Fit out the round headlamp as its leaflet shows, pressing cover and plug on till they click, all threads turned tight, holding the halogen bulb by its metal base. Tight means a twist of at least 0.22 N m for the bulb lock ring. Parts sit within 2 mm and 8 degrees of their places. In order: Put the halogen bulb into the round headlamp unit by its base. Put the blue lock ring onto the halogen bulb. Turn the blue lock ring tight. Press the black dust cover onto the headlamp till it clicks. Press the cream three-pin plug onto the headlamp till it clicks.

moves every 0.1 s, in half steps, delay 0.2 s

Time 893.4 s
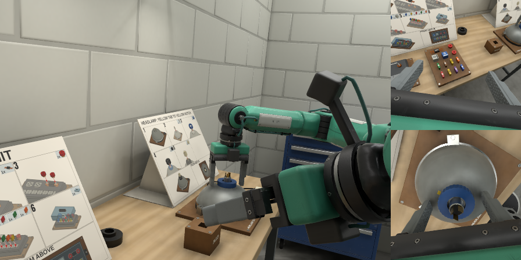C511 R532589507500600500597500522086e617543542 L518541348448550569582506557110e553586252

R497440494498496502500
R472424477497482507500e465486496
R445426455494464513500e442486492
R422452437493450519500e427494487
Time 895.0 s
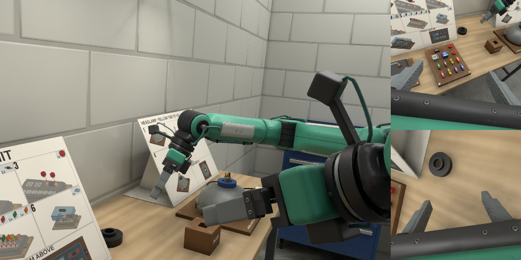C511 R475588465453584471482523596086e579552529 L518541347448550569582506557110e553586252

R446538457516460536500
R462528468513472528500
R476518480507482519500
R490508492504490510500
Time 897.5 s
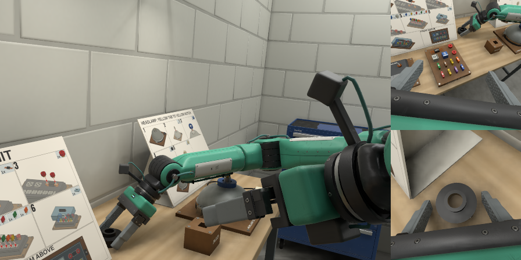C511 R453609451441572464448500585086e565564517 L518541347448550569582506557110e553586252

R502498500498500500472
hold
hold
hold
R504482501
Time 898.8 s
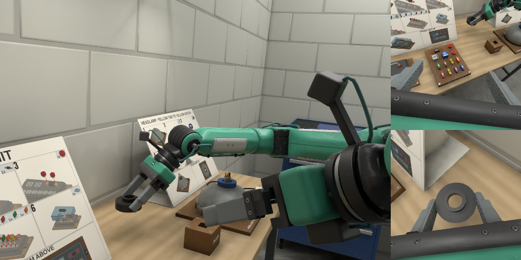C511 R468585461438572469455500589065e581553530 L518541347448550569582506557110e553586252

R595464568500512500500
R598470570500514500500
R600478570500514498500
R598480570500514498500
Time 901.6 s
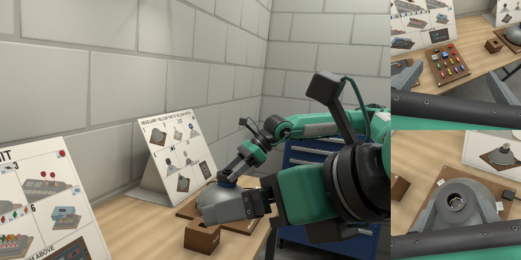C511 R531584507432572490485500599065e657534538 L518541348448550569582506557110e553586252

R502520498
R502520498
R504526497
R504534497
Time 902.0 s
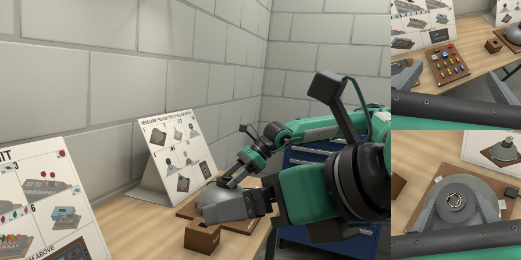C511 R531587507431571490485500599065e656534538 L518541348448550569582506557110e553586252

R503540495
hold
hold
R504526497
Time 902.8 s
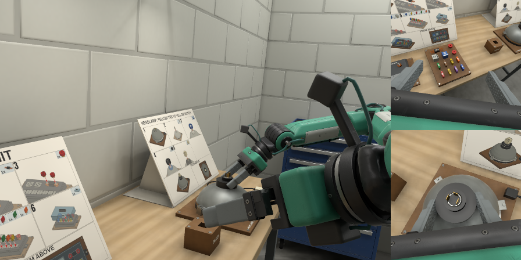C511 R531587507429570490485499599065e657534538 L518542347448550569582506557110e553587252

hold
hold
hold
hold
R501492496
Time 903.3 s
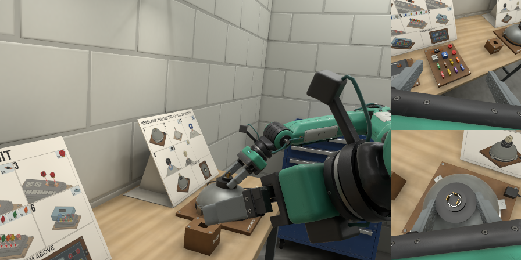C511 R531587507431572490485500599065e656534538 L518541348448550569582506557110e553586252

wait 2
R503492495500500498521
hold
R504494497
hold
R513486504
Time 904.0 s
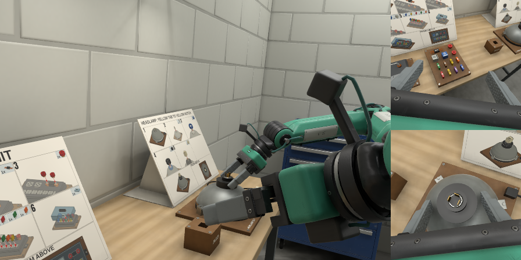C511 R531586506431572490485500599086e656534538 L518541348448550569582506557110e553586252

R536464508e542494486
R565456525500506500500e576490472
R588470551500516498500
R594496575499524496500
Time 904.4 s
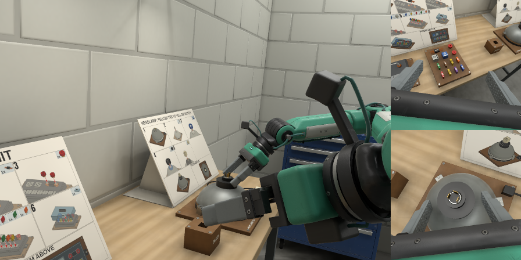C511 R534583507432572490485500599086e660533537 L518541348448550569582506557110e553586252

R589524588501528494500
R580540596501530494500
R576548596501532494500e552484462
R575548592499532494500e541492468
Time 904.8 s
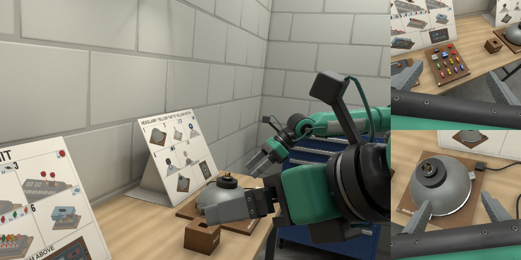C511 R555583524433574502504500600086e684526524 L518541348448550569582506557110e553586252

R572544585499530494500e530492474
R559536569499526494500
R543524549501518496500
R525510528502510498500
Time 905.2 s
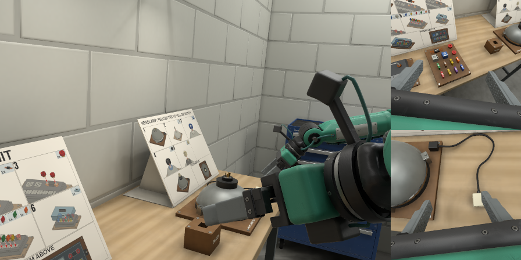C511 R571593544439577516527501596086e692524518 L518541348448550569582506557110e553586252

R512502510
R504498499
hold
hold
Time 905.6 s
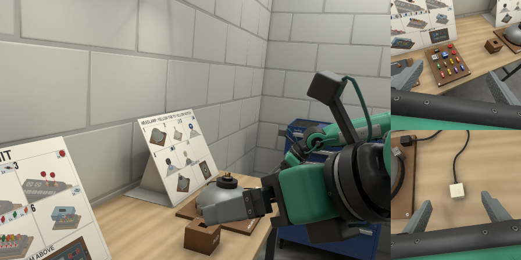C511 R575596549441578520533500595086e693524517 L518541348448550569582506557110e553586252

R489516504500500500469
R475536510
R471544511
R475540510
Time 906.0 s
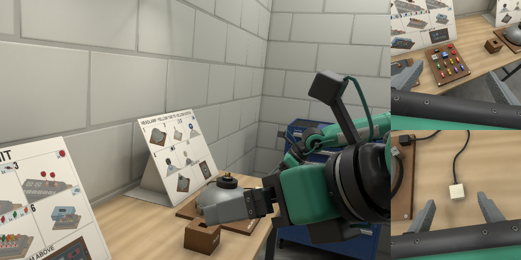C511 R573600550441578520533500595055e689525520 L518541347448550569582506557110e553586252

R483530505
R488520502
R496508501
R500502498
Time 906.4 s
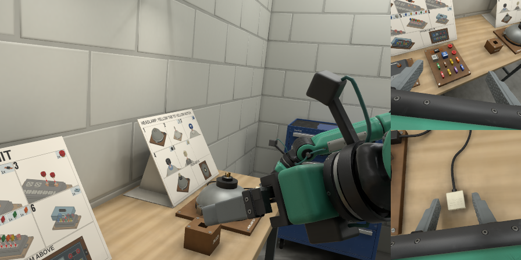C511 R568607552441578520533500595055e684527525 L518541348448550569582506557110e553586252

hold
hold
R502496500500500500465
hold
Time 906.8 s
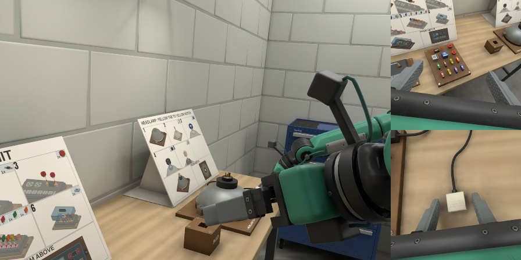C511 R568608552441578520533500595055e683528525 L518541348448550569582506557110e553586252

hold
hold
R502494498
R499466496e507502495
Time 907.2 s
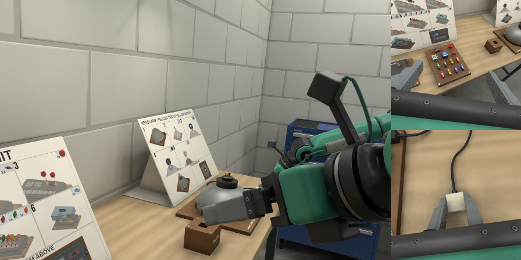C511 R568607552441578520533500595029e683528525 L518541348448550569582506557110e553586252

R497434492500502500500e514498489
R486408476e514492489
R474398458500504500500e504496497
R461402440e490506510
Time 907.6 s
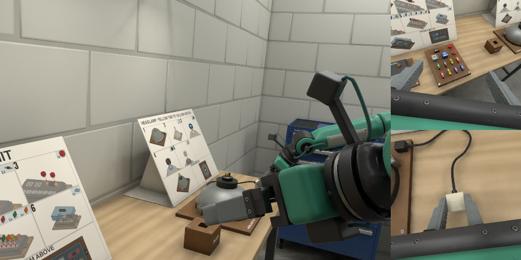C511 R566595550441578521533500594029e686527523 L518541348448550569582506557110e552586252

R450416426500504502500
R442434415500506502500
R439448407500506500500
R436460402500504500500
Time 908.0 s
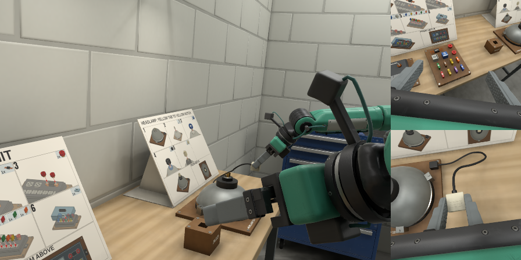C511 R556578535442578523537500593029e679528528 L518541348448550569582506557110e553586252

R436470400500504502500
R439480407500504502500
R447488416500504500500
R460494436500504500500
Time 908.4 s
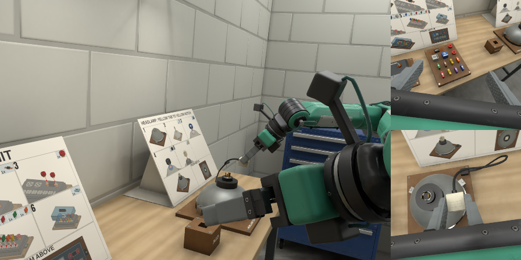C511 R542571515443578525540500592029e658533538 L518541348448550569582506557110e553586252

R474498458
R490498477
hold
hold
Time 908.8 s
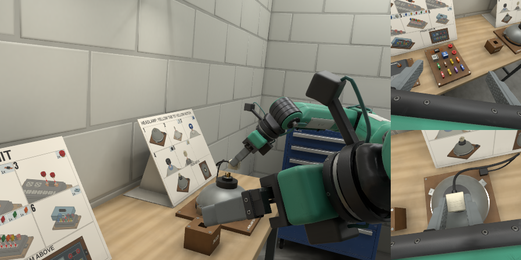C511 R535571505444578526542500591029e643537542 L518541348448550569582506557110e553586252

hold
hold
hold
R493502505
R483506509
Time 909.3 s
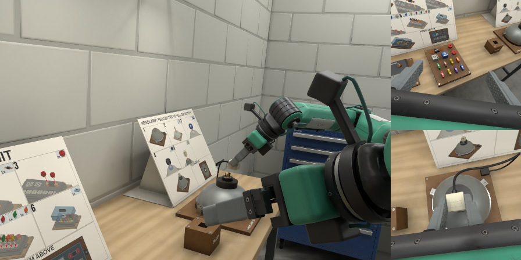C511 R535571505443578526542500591029e643537542 L518541348448550569582506557110e553586252

R483510509
R487514506
R494516503
R500518500
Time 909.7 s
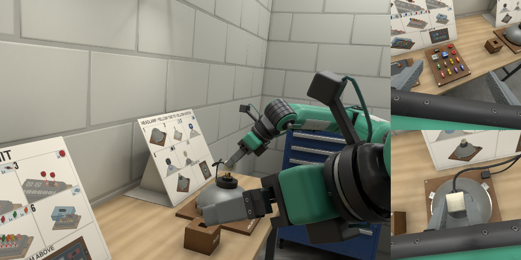C511 R532573507444578526542500591029e640538542 L518541348448550569582506557110e553586252

R504516497
R504514497
hold
hold
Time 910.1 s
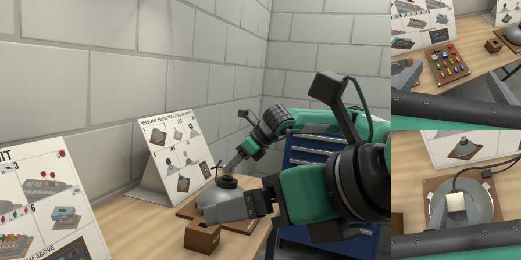C511 R532577507443578526542500591029e641538542 L518541348448550569582506557110e553586252

hold
R502506500
R502516498
R502522498
R502532498
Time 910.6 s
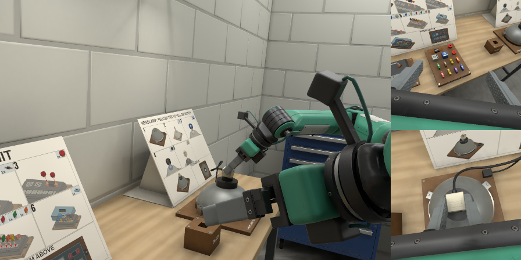C511 R531578507443578526542500591029e641538542 L518541348448550569582506557110e553586252

R502542500
R502550500
hold
R502548500
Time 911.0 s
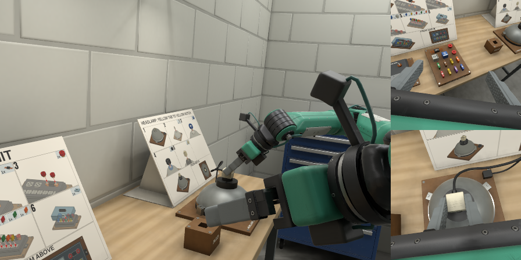C511 R532578507441575528542500591029e642538542 L518541347448550569582506557110e553586252

R502534500
R502518500
R502506500
R502496500
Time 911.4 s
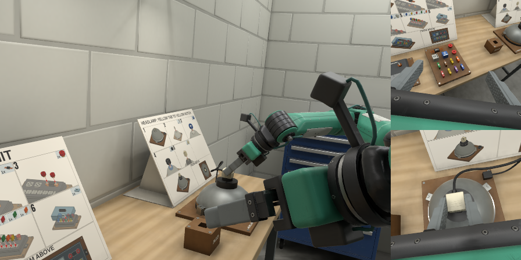C511 R531579507441576528542499591029e642538542 L518542347448550569582506557110e553587252

R502494498
hold
hold
hold
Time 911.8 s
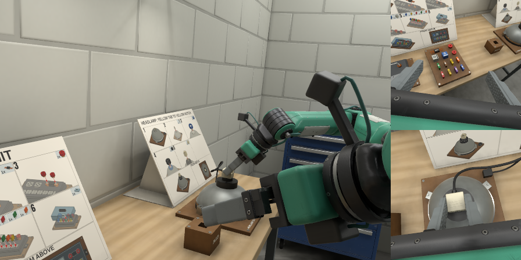C511 R531579507443578526542500591029e641538542 L518541348448550569582506557110e553586252

R502494500500500498540
R502494500500500498540
R504496497498500498540
hold
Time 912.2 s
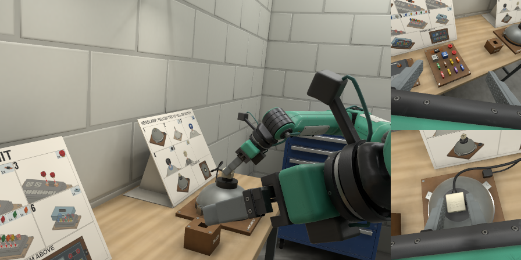C511 R531578507443578526542500591057e641538542 L518541348448550569582506557110e553586252

R502498500500500500500
hold
R504496497
R519476491
R530452487
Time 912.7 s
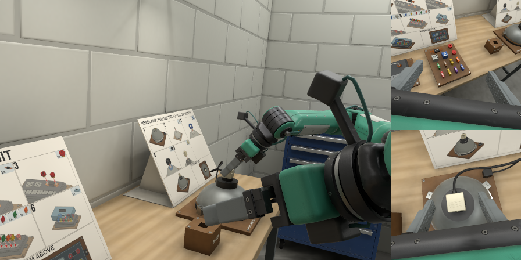C511 R531578507443578526542500591076e641538542 L518541348448550569582506557110e553586252

R521422492
R502402502
R483404509
R474418513
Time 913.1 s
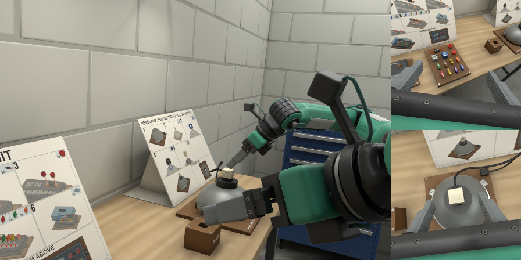C511 R535565506443578526542500591076e642537542 L518541348448550569582506557110e553586252

R477438510
R487458506
R496478503
hold
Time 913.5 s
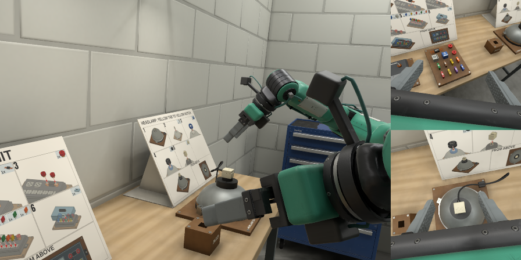C511 R531550508443578526541500591076e633539543 L518541348448550569582506557110e553586252

hold
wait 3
R502500500
hold
hold
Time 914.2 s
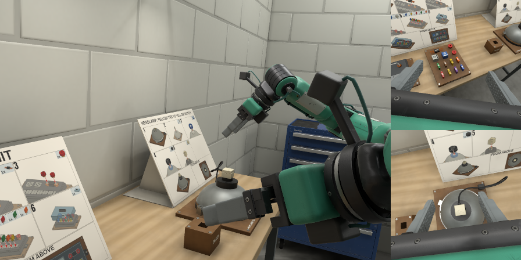C511 R530548509443578526542500591076e633539543 L518541348448550569582506557110e553586252

hold
hold
hold
hold
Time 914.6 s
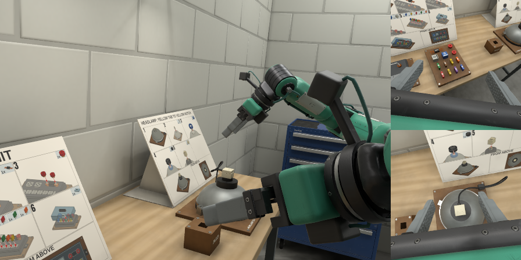C511 R530549509443578526542500591076e633539543 L518541348448550569582506557110e553586252

hold
hold
hold
hold
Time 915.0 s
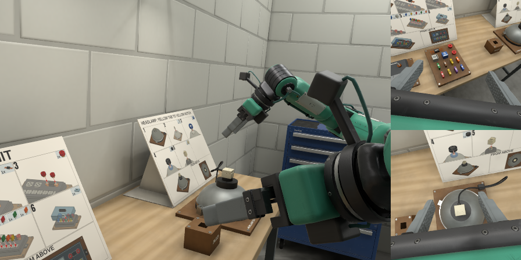C511 R530549509443578526542500591076e633539543 L518541348448550569582506557110e553586252

done
